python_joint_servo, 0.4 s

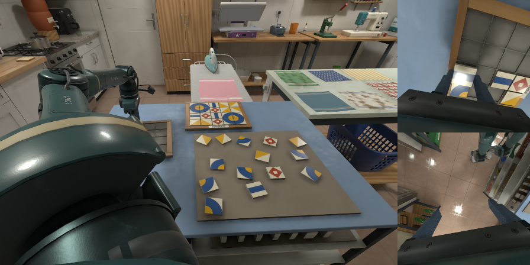R joints 13 115 13 116 -55 101 -150, 300 -375 1241, 0 0 -100, 0 100 0, 110. L joints 95 93 -114 48 -77 76 -74, 234 766 956, -1 0 -100, -45 -89 1, 48. Torso joints 466. Base. Head 55 38. Camera 79 71 1407, 45 65 -61, 82 -57 0
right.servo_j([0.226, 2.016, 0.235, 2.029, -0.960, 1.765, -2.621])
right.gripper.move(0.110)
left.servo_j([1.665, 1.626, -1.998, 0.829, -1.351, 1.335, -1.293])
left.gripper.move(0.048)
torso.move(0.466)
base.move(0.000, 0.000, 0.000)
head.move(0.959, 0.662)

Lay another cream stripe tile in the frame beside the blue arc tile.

left.servo_j([1.631, 1.612, -2.036, 0.824, -1.295, 1.286, -1.307])
left.gripper.move(0.039)
head.move(0.958, 0.662)
